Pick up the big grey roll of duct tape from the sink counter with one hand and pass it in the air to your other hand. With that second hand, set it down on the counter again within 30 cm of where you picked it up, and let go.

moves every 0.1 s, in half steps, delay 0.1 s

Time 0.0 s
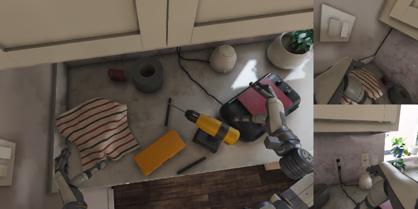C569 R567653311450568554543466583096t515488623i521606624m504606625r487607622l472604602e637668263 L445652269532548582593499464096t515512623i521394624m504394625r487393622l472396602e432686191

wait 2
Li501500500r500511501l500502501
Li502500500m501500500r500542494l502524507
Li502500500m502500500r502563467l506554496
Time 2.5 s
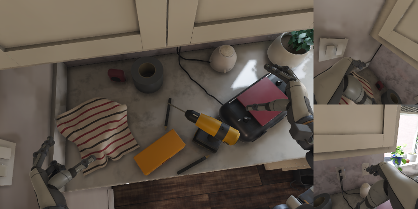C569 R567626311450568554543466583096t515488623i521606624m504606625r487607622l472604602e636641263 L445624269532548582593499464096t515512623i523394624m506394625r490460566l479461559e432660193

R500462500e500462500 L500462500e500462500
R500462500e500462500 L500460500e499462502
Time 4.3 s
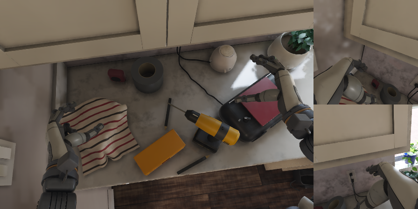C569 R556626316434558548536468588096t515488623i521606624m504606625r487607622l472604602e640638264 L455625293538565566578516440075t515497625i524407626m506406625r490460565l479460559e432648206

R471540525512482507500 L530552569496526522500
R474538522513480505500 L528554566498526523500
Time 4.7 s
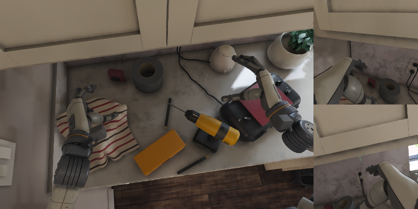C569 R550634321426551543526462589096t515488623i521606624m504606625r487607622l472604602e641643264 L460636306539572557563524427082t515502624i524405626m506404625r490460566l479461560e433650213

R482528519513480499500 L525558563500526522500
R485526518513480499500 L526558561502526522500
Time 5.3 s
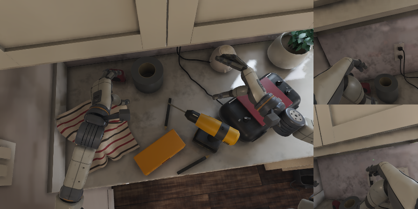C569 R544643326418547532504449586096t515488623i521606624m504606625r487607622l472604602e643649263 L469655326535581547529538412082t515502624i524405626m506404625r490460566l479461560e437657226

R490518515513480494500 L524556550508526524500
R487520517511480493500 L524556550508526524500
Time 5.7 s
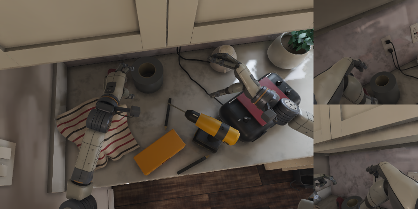C569 R541647329416549524489442580096t515488623i521606624m504606625r487607622l472604602e642649265 L474668338528585544504545411082t515502624i524405626m506404625r490460566l479461560e442661234

R491514512512482492500 L526568557509522522500
R491512512508484495500 L526570557506516517500
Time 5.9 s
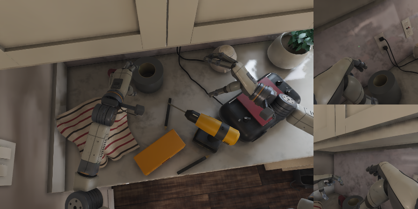C569 R540649331416550520481439577096t515488623i521606624m504606625r487607622l472604602e640647266 L476674343524587544491547412082t515502624i524405626m506404625r490460566l479461560e445663239

R494510511507486494500 L524568554504508512500
R499506508506490496500 L520556544502504505500
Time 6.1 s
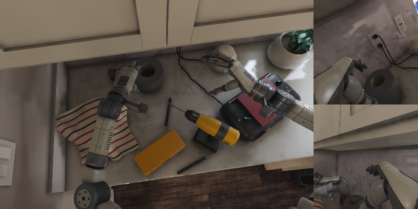C569 R539651332416552516475436573096t515488623i521606624m504606625r487607622l472604602e639644267 L479682350521587544482548414082t515502624i524405626m506404625r490460566l479461560e450666244

R500506504505494498500 L514538531
L506516517
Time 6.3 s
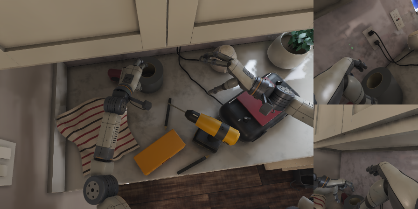C569 R539651333416553514471435570096t515488623i521606624m504606625r487607622l472604602e638640267 L482689355520587544480548415082t515502624i524405626m506404625r490460566l479461560e455668248

L502506505
hold
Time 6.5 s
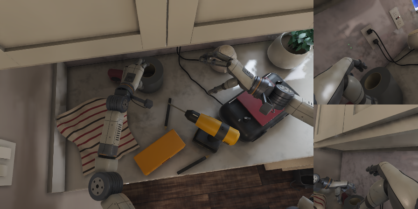C569 R539652333416553514470434569096t515488623i521606624m504606625r487607622l472604602e637639268 L482691357520587545480548415082t515502624i524405626m506404625r490460566l479461560e458669250

hold
L496520499t500495500i500504500m500505500
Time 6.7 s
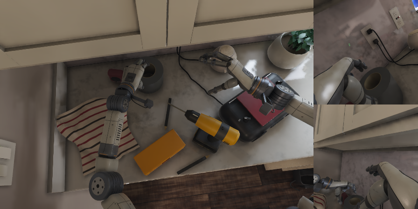C569 R539652333416553514470434569096t515488623i521606624m504606625r487607622l472604602e638640268 L482691357520587545480549415082t515502624i524405626m506404625r490460566l479461560e458669250

L496540499501502498500
L496558499t500495500i500504500m500505500
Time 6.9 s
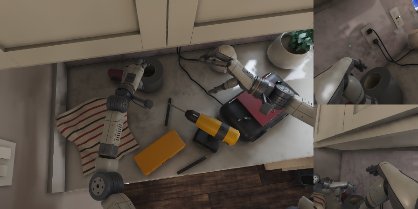C569 R539652333416553514470434569096t515488623i521606624m504606625r487607622l472604602e638640268 L482692357520587545480549415080t515501624i524405626m506405625r490460566l479461560e458669249

L498564499t500495500i500504500m500505500
L500558500t500495500i500504500m500505500
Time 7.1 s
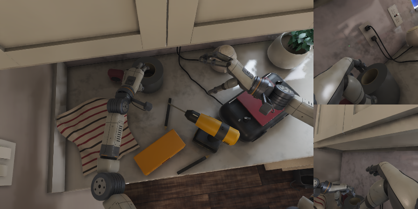C569 R539652333416553514470434569096t515488623i521606624m504606625r487607622l472604602e638640268 L482701357521587545479549415072t515497624i524409626m506410625r490460566l479461560e459675249

L500544500t500495500i500504500m501505500
L499522502t500496500i500504500m501505500
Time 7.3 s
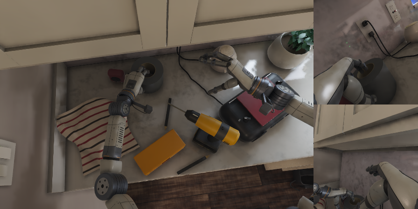C569 R539652333416553514470434569096t515488623i521606624m504606625r487607622l472604602e638640268 L482706357521587545479549415066t515493624i524412626m506413625r490460566l479461560e461677249

L500508500t500496500i500504500m500505500
Lt500496500i500504500m500505500
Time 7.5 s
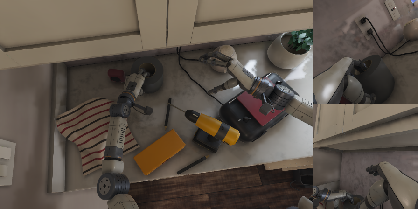C569 R539652333416553514470434569096t515488623i521606624m504606625r487607622l472604602e638640268 L482708357521587545479549415061t515491624i524414626m507416625r490460566l479461560e461677249

Lt500496500i500504500m500505500
Lt500496500i500504500m500505500
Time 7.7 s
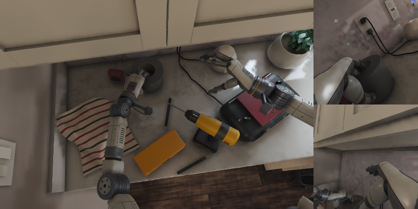C569 R539652333416553514470434569096t515488623i521606624m504606625r487607622l472604602e638640268 L482708357521587545479549415057t515489624i524416626m506418625r490460566l479461560e461677249

Lt500496500i500505500m500505500
Ri501500500r500492501l500499501 Lt500496500i500505500m500505500
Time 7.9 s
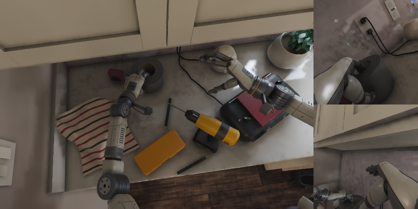C569 R539652333416553514470434569096t515488623i521606624m504606625r487607622l472604602e638640268 L482708357521587545479549415050t515486624i524419626m506422625r490460566l479461560e461677249

Ri502500500m501500500r500462496l502480507 Lt500496500i500505500m500505500
Ri502500500m502500500r502437471l505448498 Lt500496500i500506500m500505500
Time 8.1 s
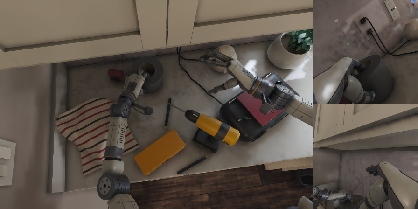C569 R539652333416553514470434569096t515488623i522605624m504606625r487601622l472603603e638640268 L482708357521587545479549415045t515484624i524422626m506425625r490460566l479461560e461677249

Rm502500500r502447450l507438471 Lt500496500i500506500m500500499
Rr502474452l505459452 Lt500496500i500506500m500499500
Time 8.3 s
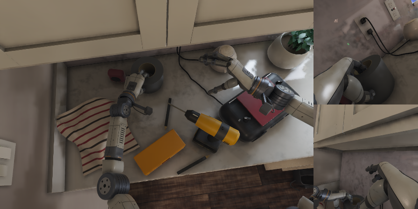C569 R539652333416553514470434569096t515488623i523605624m505606625r488553606l475565607e638640268 L482708357521587545479549415041t515482624i524425626m506427626r490460566l479461560e461677249

Rr501496473l502486462 Lt500497499i500502499m500503499r500500499l500500499
Rl500500483 Lt500496499r500500497l500500498
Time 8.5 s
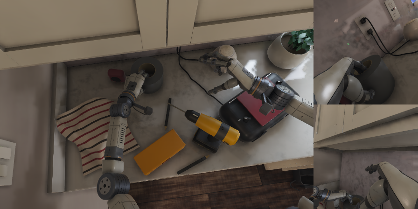C569 R539652333416553514470434569096t515488623i523606624m506606625r489540572l479538570e638640268 L482708357521587545480549415040t515481625i524426626m506426625r490460566l479461560e461677249

Ll501500497
R499500502501498498500t500505501i501493501m500494500r500500498l501501497 Lt501491499i499504499m500504499r500500497
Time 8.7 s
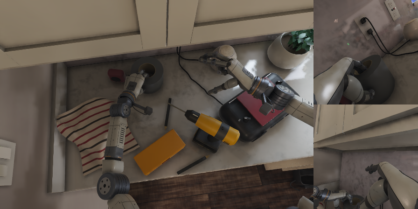C569 R539652333416553514470434569096t515488623i523606624m506606625r490540568l478538562e638640268 L482708357521587545480549415039t515481624i524426625m507427625r490460565l478461559e461677249

R497502503501494498500t500510501i501492501m500490500r500500499 Lt501482497i499509499m499509498r500500497l501499498
R495502507503490497500t500508501i500493501m500495500 L500498500t502475494i499513498m499512497r500500497l500500498
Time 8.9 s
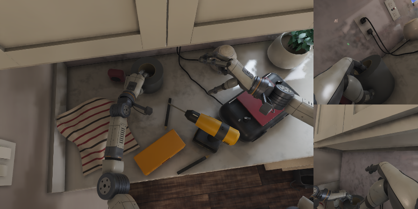C569 R539652333416553513469434569096t515491624i524601625m506603625r490540566l479539560e637638268 L482708357521587545479549415038t515480624i524427625m507428625r490460563l479461557e461677249

R496506511506484496500t500505500i500497500m500495500 L503482499500502500500m499512496r500500497l500500498e490488498
R494508515509480493500t500509501i500495500m500496500r500500499 L508466497500504500500t502474493i499514497m500514496r500500497l500500498e485480499
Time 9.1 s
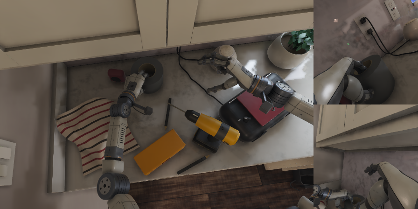C569 R538652333416554511466434567087t515496624i524598625m506598625r490540566l479539559e636636269 L482708357521587545479549415036t515479624i524428625m506429625r490460562l479460556e461677249

R492510516512476492500t500501500i500499500m500497500r500499500 L513456494501514498500l501499498
R491508518512474492500r500500501 L517458489501526498500i499512497r500499498l501499498
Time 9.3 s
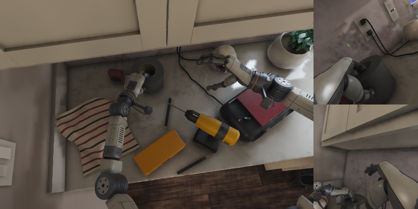C569 R537654335417556505458433561079t515501625i524594626m506596625r490540566l479539559e630632272 L483704356522587544477548415034t515479624i524430625m506431625r490460559l479460554e460674249

R491512518512472490500r500500501 L523462485503534499500t503473492m499511496r500499498l500499498
R490512515513472488500 L525466484503538499500
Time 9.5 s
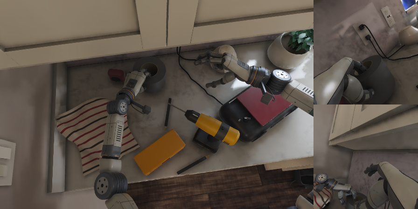C569 R537655337419559499450432553082t515499624i524596626m506595625r490540566l479539559e625631276 L485700355527587541468548418034t515479624i524430625m507431625r490460558l479460553e461673250

R489514513513474488500 L529468481501538498500
R489514513513474488500 L532470478501538498500r499499499l500499499
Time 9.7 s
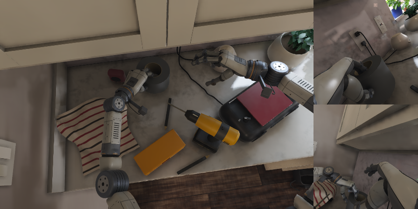C569 R536656339422563494441432543082t515498624i524596626m506595625r490540567l479539559e619631279 L488697353533587537457548424033t515479624i524430625m506431625r490459557l479459552e463671253

R489514511511474487500 L535470475502536501500
R490516509512474485500 L538470472500536500500
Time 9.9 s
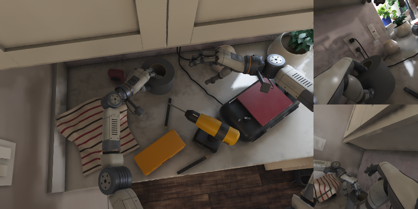C569 R535658340425566490436432536082t515498624i524596626m506595625r490540567l479539559e616631281 L491695351537587533449549429033t515479624i524430625m506431625r490459557l478459552e464670254

R490516509515474484500 L540468468501538498500m500511496r500498499
R493518508513476483500 L543468465501536498500
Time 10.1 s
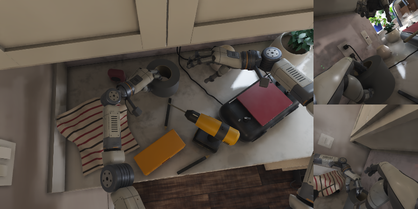C569 R534660341432571485428435524082t515498624i524596626m506595625r490540567l479539559e606633285 L496691347542587526437548439033t515479624i524430625m506431625r490458557l478458551e468666257

R493518506510480485500 L544470463501534498500
R497516503510482485500 L541472464501532498500
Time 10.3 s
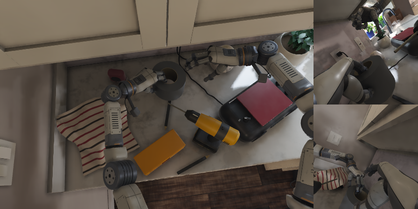C569 R533662341436575483423438516082t515498624i524596626m506595625r490540567l479539559e603634287 L500688344544587522432549446033t515478624i524430625m506431625r490457556l478458551e469665258

R497512501509486488500 L532476472500526500500
R499510502505490491500 L523482479500518500500
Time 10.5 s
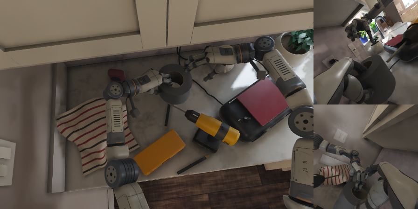C569 R533664342442579482419442509082t515498624i524596626m506595625r490540567l479539559e597636288 L504686340547587517426549454033t515478624i524430625m507431625r490457556l478458551e470663259

R500506500 L511490487
L504496495501502498500
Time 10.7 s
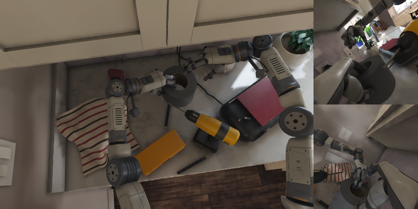C569 R533665342445582481417445504082t515498624i524596626m506595625r490540567l479539559e593639289 L507684337547587513422548460033t515478624i524430625m507431625r490457556l478458551e472662260

hold
L500498500
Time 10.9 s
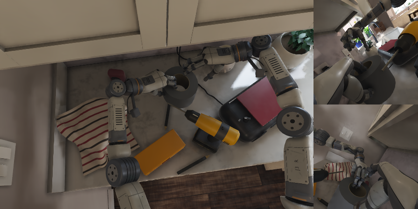C569 R533666342446582481416445504082t515498624i524596626m506595625r490540567l479539559e593639289 L508684337548587513422549461033t515478624i524430625m507431625r490457556l478458551e471662259

R500500500t500505500i500496500m500495500 L500498500501500498500
R498512499
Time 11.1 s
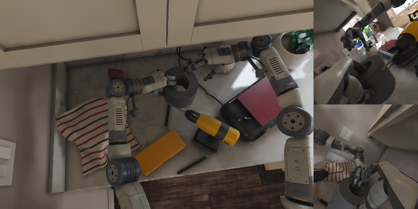C569 R533666342446582481416445504082t515498624i524596626m506595625r490540567l479539559e593639289 L508684337548587513422549461033t515478624i524430625m507431625r490457556l478458551e471662259

R497528497t500505500i500496500m500495500
R497546497t500505500i500496500m500495500
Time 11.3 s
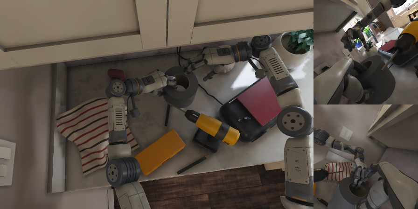C569 R533667342446582481416445504075t515502624i524593626m506592625r490540567l479539559e593639289 L508684337548587513422549461033t515478624i524430625m507431625r490457556l478458551e471662259

R497556497t500505500i500496500m500495500
R496560499t500505500i500496500m500495500
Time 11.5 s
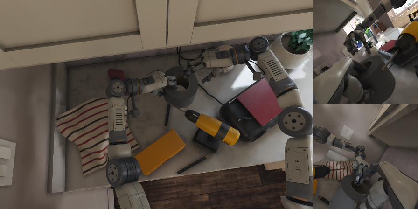C569 R532671341446582481416445504071t515504624i524591626m506589625r490540567l479539559e594640290 L508684337548587513422549461033t515478624i524430625m507431625r490457556l478458551e471662259

R498552499t500505500i500496500m500495500
R498544499t500504500i500496500m500495500
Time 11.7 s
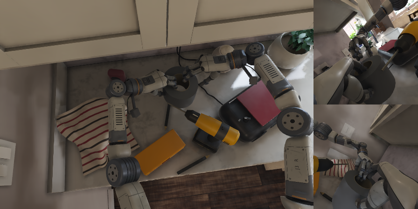C569 R532678341446582481416445504065t515507624i524588626m506586625r490540567l479539559e594643290 L508684337548587513422549461033t515478624i524430625m507431625r490457556l478458551e471662259

R500532500t500504500i500496500m500495500
R500516500t500504500i500495500m500495500
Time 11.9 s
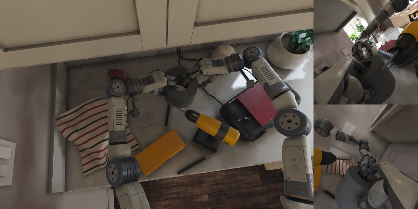C569 R532683341446582481416445504059t515510624i524586626m506583625r490540567l479539559e594646290 L508684337548587513422549461033t515478624i524430625m507431625r490457556l478458551e471662259

Rt500504500i500495500m500495500
Rt500504500i500495500m500495500
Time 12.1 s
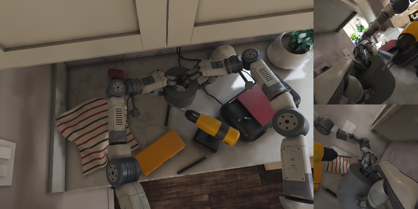C569 R532685341446582481416445504054t515512624i524583626m506580625r490540567l479539559e594647290 L508684337548587513422549461033t515478624i524430625m507431625r490457556l478458551e471662259

Rt500504500i500495500m500495500
Rt500504500i500495500m500495500
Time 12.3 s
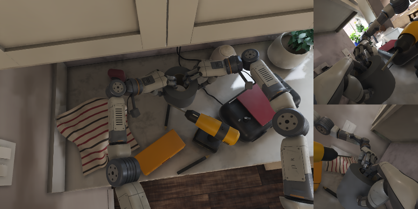C569 R532685341446582481416445504048t515515624i524579626m506576625r490540567l479539559e594647290 L508684337548587513422549461033t515478624i524430625m507431625r490457556l478458551e471662259

Rt500499500i500495500m500495500
Ri500494500m500495500
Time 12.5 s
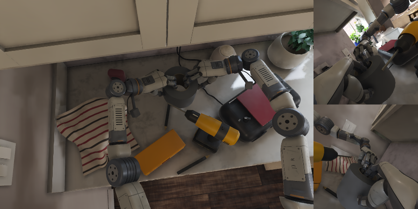C569 R532685341446582481416445504045t515515624i524577626m506573625r490540567l479539559e594647290 L508684337548587513422549461033t515478624i524430625m507431625r490457556l478458551e471662259

Ri500494500m501500500
Rt500507499i500498499m500498499r500500499
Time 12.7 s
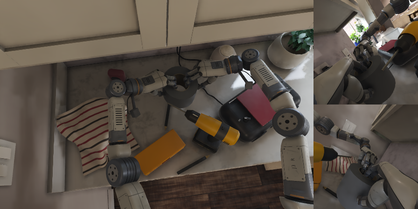C569 R532685341446582481416445504043t515514624i524573626m506571626r490540567l479539559e594647290 L508684337548587513422549461033t515478624i524430625m507431625r490457556l478458551e471662259

Rt501518497i499494498m500494497r500500497l500500498
Rt502526495i499490497m499489496
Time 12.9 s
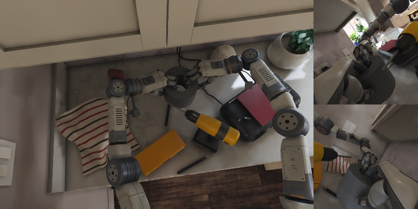C569 R532685341446582481416445504042t515515624i524573625m506571625r490540566l479539559e594647290 L508684337548587513422549461033t515478624i524430625m507431625r490457556l478458551e471662259

Rt502525494i499487497m500488496r500500497l501500497
Rt502525494i499486497m500487496r500500497
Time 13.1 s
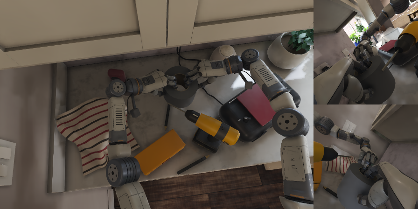C569 R532685341446582481416445504038t515519624i523572625m506570625r490540564l479539557e594647290 L508683337548587513422549461032t515478624i524430625m507431625r490457556l478458551e471662259

Rt501517497i499490498m500490497r500500497l501501498
Rt501518496i499489498m499490497r500500497l500500498 Lt503475493m499512495
Rt501522496i499488498m499489497r500500497l500500498
